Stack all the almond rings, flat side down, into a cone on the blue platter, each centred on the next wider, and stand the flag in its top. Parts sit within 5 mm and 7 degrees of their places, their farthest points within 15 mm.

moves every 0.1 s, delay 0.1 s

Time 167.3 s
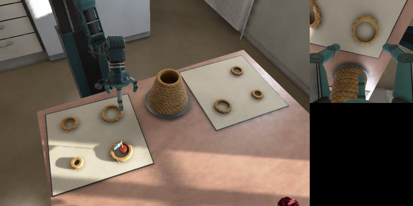C550 R460707431501600501494499600118t500433653i559534653m442534653e431686493

R470532491499510500500
R478522493499507500500
R487512496500504500500
R495505498
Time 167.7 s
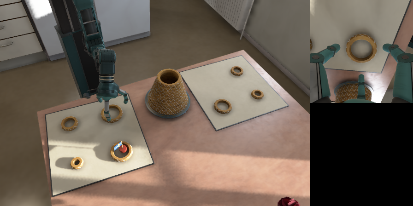C550 R449719428500600500506500600118t500433653i559534653m442534653e424689499

hold
hold
R500500500
R500505500
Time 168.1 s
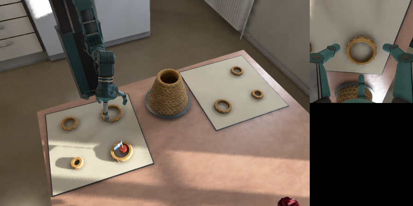C550 R448720427501600501507499600118t500433653i559534653m442534653e424689499

R500512500
R500518499
R500520499
R500516500
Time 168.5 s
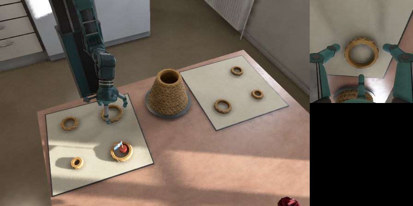C550 R448726427500600501507499600118t500433653i559534653m442534653e423689501

R500510501
hold
hold
hold
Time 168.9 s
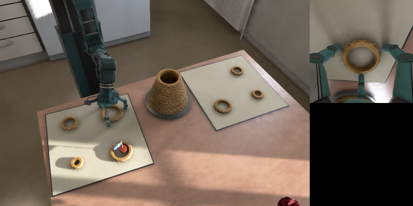C550 R448730427500600501507499600118t500433653i559534653m442534653e423690502

Rt500505500i497498500m504498500
hold
Ri497498500m504498500
Ri497498500m504498500
Rt500501500i496498500m504498500
Rt500502500m504498500
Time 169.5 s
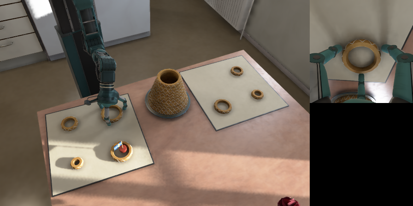C550 R448729427500600500507500600108t500437653i555532653m446531652e423690502

Rt500503500i496498500m504498500
Rt500503500i496498500m504498500
Rt500503500i496498500m504498500
Rt500503500i496498500m504497500
Rt500503500i501500500m501500500
Rt500501500i497498500m503498500
Rt500505500i491495500m509495500
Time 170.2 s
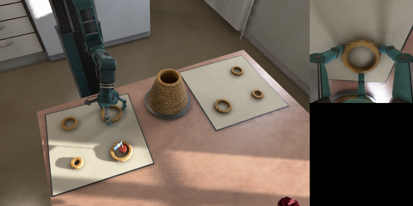C550 R448729427500600500507500600097t500442653i549528653m452528653e423690502

Rt500509500i486492499m514492499
Rt500510500i486492499m514492499
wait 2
R500497500t500509499
R501491500499500501500i488493499
R506480502499498501500
R513469504500496500500
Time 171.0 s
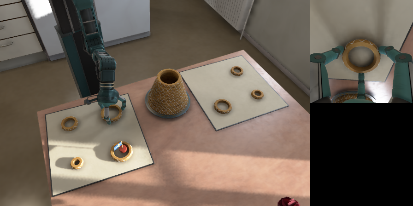C550 R448728427500600500507500600095t500443653i548528653m453527653e423690502

R523462508501493500500
R533459511501490500500
R538459512500488500500
R540460512500488500500
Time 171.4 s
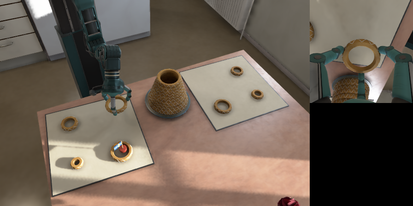C550 R457713430500600500497500600094t500443652i548528653m453527653e428688497

R540460513501489500500
R540460513501489500500
R540461513500489500500
R541462513500489500500
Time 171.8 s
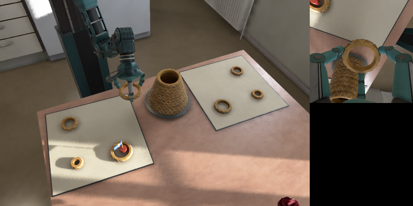C550 R474696436499600500480500598094t500443652i548528653m453527653e439683490

R544467515501488499500
R547474516501488499500
R550483516500488500500
R551491516500489500500
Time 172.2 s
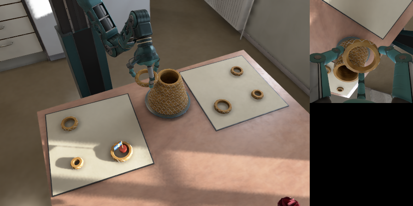C550 R493682442500600500464500593094t500443652i548528653m453527653e454675485

R545498515500490500500
R537503512500492499500
R523504508500495499500
R511502504
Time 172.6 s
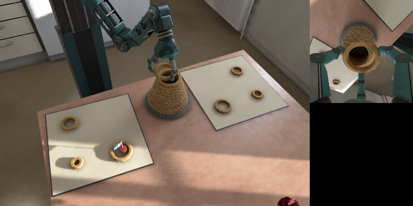C550 R512680449499600499450500587094t500443652i548528653m453527653e464670488

R504501501
hold
hold
R499508499
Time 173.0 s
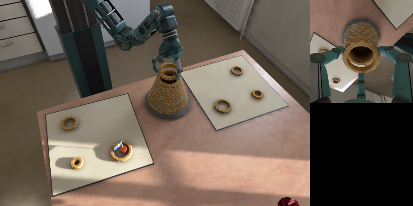C550 R515681450500600500449500586094t500443652i548528653m453527653e466669488

R499515498
R500516499
R500512500
R500507500
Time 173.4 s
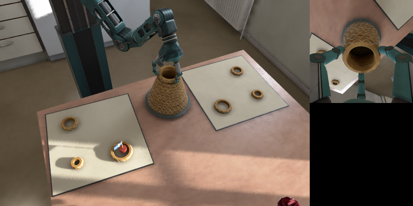C550 R515686449500600500449500586094t500443652i548528653m453527653e463672489

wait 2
Rt500506500i491495499m509494499
Rt500502500i497498500m503498500
Rt500499500i501500500m499500500
Rt500499500i501501500m499501500
Rt500498500i502501500m498501500
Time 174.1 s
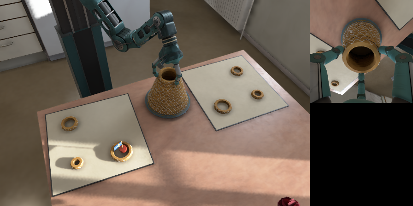C550 R515687449500600500449500586097t500442652i549528653m452528653e463672490

Rt500498500i502501500m498501500
Rt500495500i504503500m495503500
Rt500497500
hold
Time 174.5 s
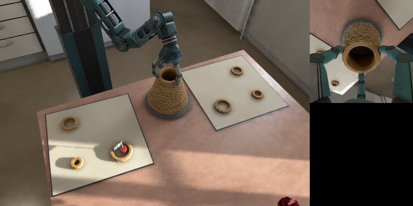C550 R515687449500600500449500586102t500439652i551530653m449529653e463672490

Rm498501500
hold
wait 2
R500497500
R500493499
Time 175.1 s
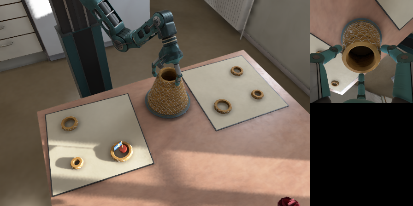C550 R515687449500600500449500586108t500437652i554531653m446531653e463672490

R498486497501501500500
R495480493501502500500
R486482481500505500500
R477488468500509500500
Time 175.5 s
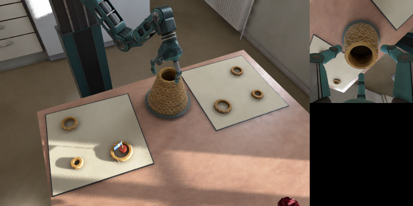C550 R514681447500600500451500587108t500437652i554531653m446531653e465670487

R470493459500512500500
R468496455500513500500
R467500454500513500500
R467505455500513500500
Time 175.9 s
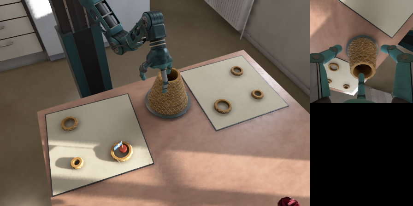C550 R502678430500600500467500594108t500437652i554531653m446531653e461667478

R468512457499512500500
R470518458499511500500
R472525460499510501500
R473530462499510501500
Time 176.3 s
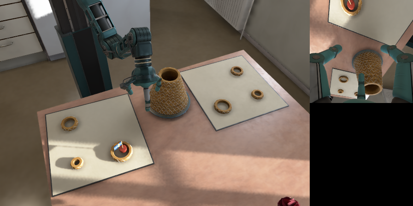C550 R488684411500600501484499599108t500437652i554531653m446531653e454667470

R474535465499509500500
R476538467500508500500
R477539468500507500500
R477539468499507500500
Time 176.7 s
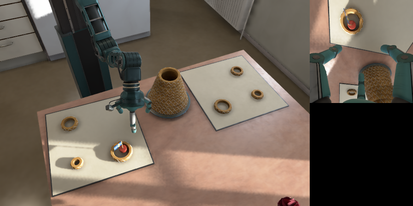C550 R478699396500600501497499600108t500437652i554531653m446531653e447667466

R478538468499507500500
R479536469499506500500
R481529472499505500500
R484522478499505500500
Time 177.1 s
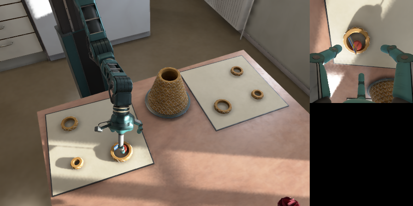C550 R468715382500600501506499600108t500437652i554531653m446531653e442664460

R490513486
R496506493
hold
hold
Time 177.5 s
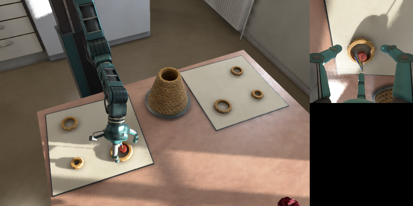C550 R464720377500600501510499600108t500437652i554531653m446531653e441660455

R500500500
hold
R500501500
R500505501
R501511502
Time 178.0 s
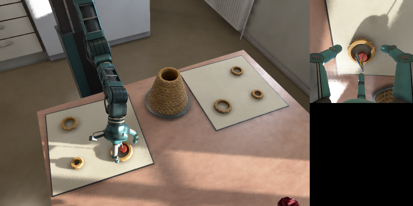C550 R464720377500600500510500600108t500437652i554531653m446531653e441660455

R501518501
R501521500499500500500
R500517500
R500510500
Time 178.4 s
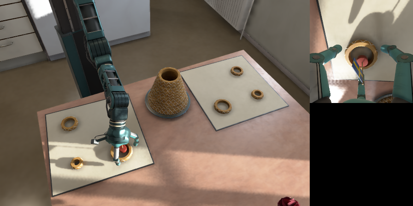C550 R465728377500600500510500600108t500437652i554531653m446531653e441660455

R500504500
hold
hold
hold
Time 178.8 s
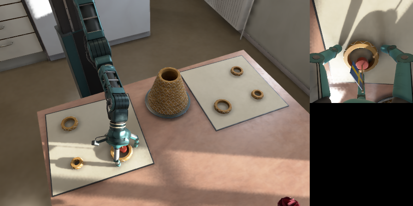C550 R465729377500600500510500600108t500437652i554531653m446531653e442660455

Rt500506500i496498500m504498500
hold
Ri496498500
Ri496498500m504498500
Ri496498500m504498500
Rt500501500i496498500m504498500
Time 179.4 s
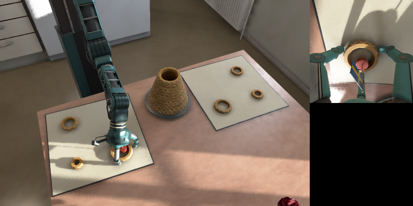C550 R465729377500600500510500600098t500443652i550529652m450529653e442660455

Rt500502500i496498500m504498500
Rt500503500i496498500m504498500
Rt500504500i496498500m504498500
Rt500505500i496498500m504498500
Rt500501500i499499500m501500500
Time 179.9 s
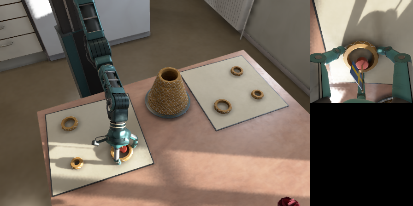C550 R465729377500600500510500600089t500446652i545526653m455526653e442660455

Rt500504500i494497500m506497500
Rt500508500i489494499m511494499
Rt500511499i486492498m514492498
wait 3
R500498500
R499495501
R499490501
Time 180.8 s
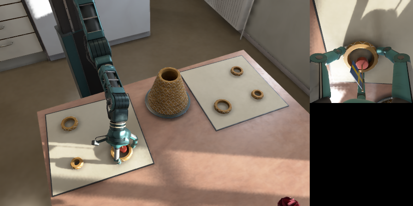C550 R465729377500600500510500600085t500447652i544525652m457525652e442660455

R499486501
R500484500
R499485499
R497486497500501500500
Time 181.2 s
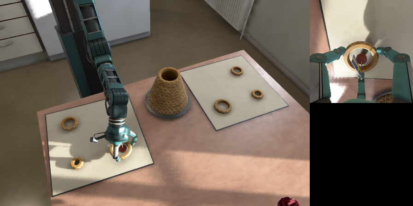C550 R464723378500600500510500600085t500447652i544525652m457525652e441661456

R495485495
R496479496501501500500
R499471498
R502463502
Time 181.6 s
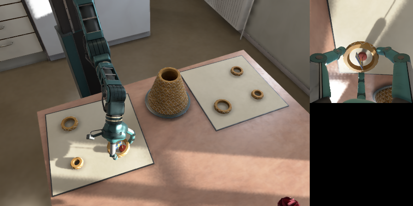C550 R463715376500600500511500599085t500447652i544525652m457525652e440660455

R506459508500499500500
R514463520500496500500
R522470531500493500500
R528474539500492500500
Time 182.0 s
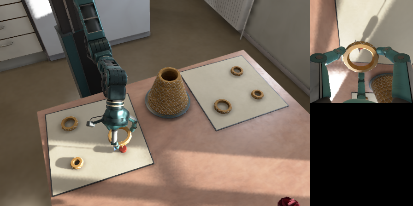C550 R467700382500600500507500600085t500447652i544525652m457525652e442661456

R531476542501491500500
R532477543501491500500
R532478543501490500500
R532479544501489500500
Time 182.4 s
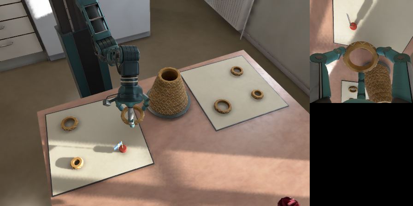C550 R479689399500600499495501600085t500447652i544525652m457525652e447666464

R532479544501489500500
R532480544501489500500
R533483545501488501500i488491498
R534487545501488501500i488491498
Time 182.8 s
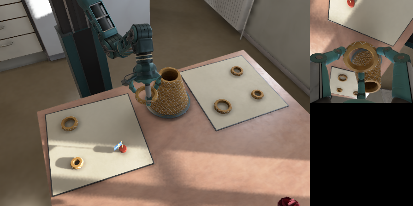C550 R493680418500600500478500598085t500447652i544525652m457525652e455667471

R533491545501488500500i488491498
R533494546500487500500i488491498
R532497545500487500500i488491498
R528499539501489500500i488491498
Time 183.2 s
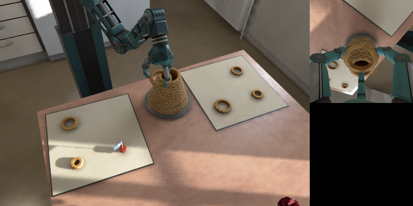C550 R507677438500600499460501592085t500447652i544525652m457525652e463667480

R522500530501491499500i488491498
R514501518501494499500i488491498
R507501509i488491498
Ri488491498
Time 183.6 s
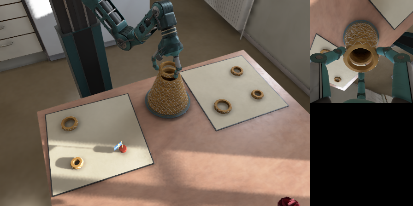C550 R515677449500600500450500587085t500447652i544525652m457525652e467668487

R500499500500500500500i488491498
Ri488491498
R500500500i488491498
R500501500i488491498
R499504500i488491498
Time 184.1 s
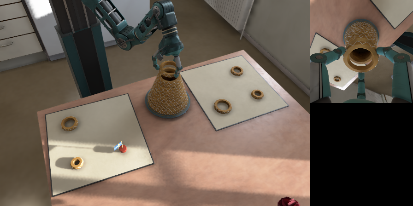C550 R515677450500600500450500587085t500447652i544525652m457525652e467668487

R499508500i488490498
R500513500i488490498
R500515500i488490498
R500512500i488490498
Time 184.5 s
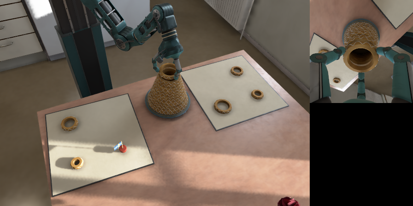C550 R515681450500600500450500587085t500447652i544525652m457525652e466669488

R500507500i488490498
R500503500i488490498
Ri488490498
Ri488490498
Ri489490498
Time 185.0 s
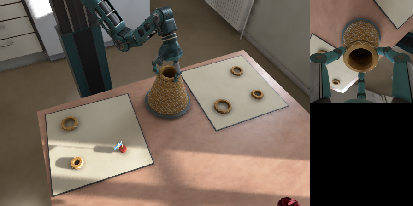C550 R515684450500600500450500587085t500447652i544525652m457525652e464671489

Rt500507499i491492499m508495499
Rt500502500i497497500m503498500
Rt500499500i501500500m499500500
Rt500499500i501501500m499501500
Rt500498500i502501500m499501500
Rt500498500i502501500m498501500
Rt500495500i505503500m494503500
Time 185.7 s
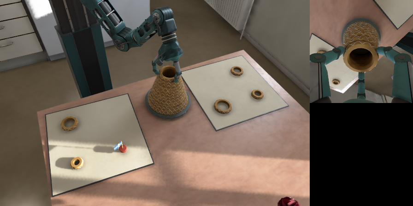C550 R515684450500600500450500587090t500445652i546526653m455526653e464671489

Rt500496500
Rt500499500
hold
hold
R500497500
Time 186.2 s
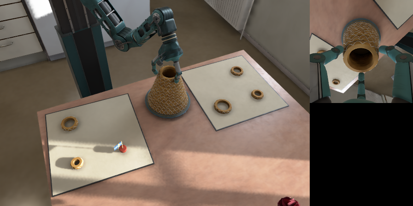C550 R515684450500600500450500587099t500442652i550529653m450529653e464671489

R500493500
R501485503500499500500
R504479510500497500500
R511482524500493500500
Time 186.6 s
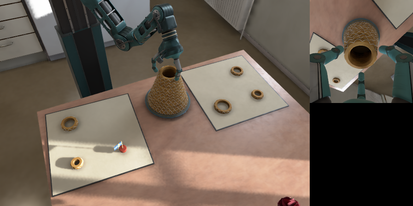C550 R515680451500600500449500586099t500442652i550529653m450529653e465670488

R517489539500489500500
R521493549500486500500
R522496553500485500500
R522497553500485500500
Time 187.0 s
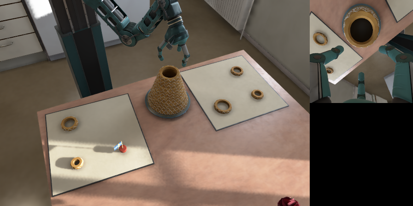C550 R522675468500600500435500576099t500442652i550529653m450529653e471668494

R521498553500485500500
R519498553501485500500
R518497554501485500500
R515497555500485500500
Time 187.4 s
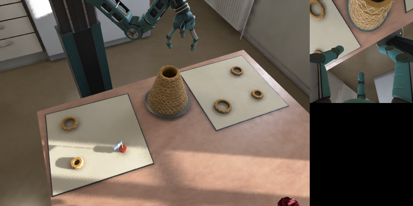C550 R531674490500600500420500560099t500442652i550529653m450529653e475667506

R512497556500485500500
R509496557501485500500
R505496556501485500500
R501496556501485499500
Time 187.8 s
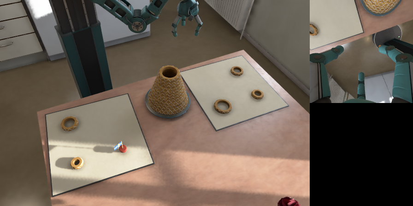C550 R536672515500600500409500541099t500442652i550529653m450529653e477665518

R499497554500485499500
R498498547500488500500
R498499537501491500500
R499501523501494500500
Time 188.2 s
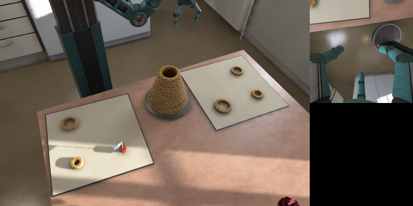C550 R535671536500600499403500522099t500442652i550529653m450529653e477665530

R500502510
R500501502500499500500
R500500500
hold
